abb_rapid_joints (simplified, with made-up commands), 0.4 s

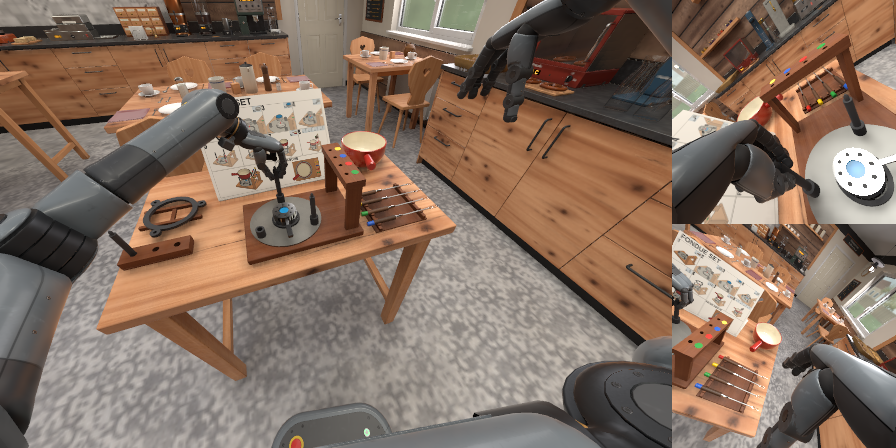R joints 54 89 -9 115 89 -97 40, 512 -325 1160, 0 0 -100, 100 0 0, 96, tips 17 -13 122, 29 106 123, 6 107 125, -18 107 121. L joints 73 44 -51 74 94 -68 -25, 702 89 927, 2 -3 -100, -45 89 -3, 5, tips 17 -37 124, 25 -60 124, 6 -56 125, -14 -42 56. Torso joints 529. Base. Camera 131 -11 1286, 70 -9 -71, -13 -99 0
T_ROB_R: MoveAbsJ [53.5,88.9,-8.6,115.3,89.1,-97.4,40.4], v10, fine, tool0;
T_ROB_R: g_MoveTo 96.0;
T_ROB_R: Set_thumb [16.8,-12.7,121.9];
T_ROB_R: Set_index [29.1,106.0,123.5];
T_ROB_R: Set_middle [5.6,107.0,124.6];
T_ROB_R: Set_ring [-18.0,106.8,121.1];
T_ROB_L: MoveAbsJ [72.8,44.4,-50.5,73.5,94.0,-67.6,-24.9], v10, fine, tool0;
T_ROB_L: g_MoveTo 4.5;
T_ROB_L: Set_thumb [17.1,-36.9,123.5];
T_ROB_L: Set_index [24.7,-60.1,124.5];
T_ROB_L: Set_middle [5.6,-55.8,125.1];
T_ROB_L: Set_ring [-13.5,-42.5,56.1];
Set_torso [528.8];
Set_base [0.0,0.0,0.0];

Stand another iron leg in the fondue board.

T_ROB_L: MoveAbsJ [71.8,44.5,-50.5,74.1,93.5,-66.7,-25.2], v20, fine, tool0;
T_ROB_L: g_MoveTo 0.0;
T_ROB_L: Set_thumb [18.2,-47.2,120.2];
T_ROB_L: Set_index [24.7,-54.3,122.6];
T_ROB_L: Set_middle [5.6,-50.6,122.7];
T_ROB_L: Set_ring [-13.3,-41.9,56.7];
